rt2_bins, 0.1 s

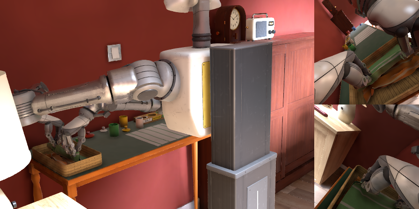R 461 311 69, 0 14 -99, 0 99 14, 0, tips 17 38 134, 24 50 134, 8 51 135, -12 51 132. L 613 305 69, 0 0 -100, 0 100 0, 0, tips 17 -42 133, 26 -52 135, 8 -50 135, -12 -51 131. Base. Camera -801 976 596, 73 -64 -24, -67 -74 -4

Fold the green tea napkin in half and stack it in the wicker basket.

0 128 129 126 130 129 128 255 128 128 128 128 128 128 128 128 128 128 128 128 128 130 126 128 128 128 255 128 128 128 128 128 128 128 128 128 128 128 128 128 128 128
